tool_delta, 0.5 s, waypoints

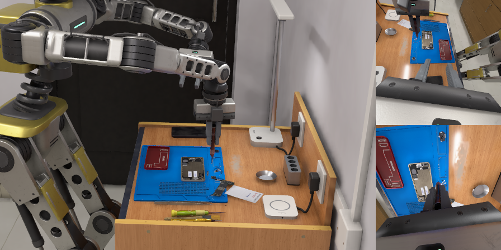R 92 733 1656, 0 100 0, 99 0 16, 11. L 22 641 1889, -19 60 -78, -97 0 24, 40. Base. Camera 825, 1 38 92, 100 -3 0

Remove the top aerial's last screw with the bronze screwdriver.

R522512509499501546489 L500500500500500500500
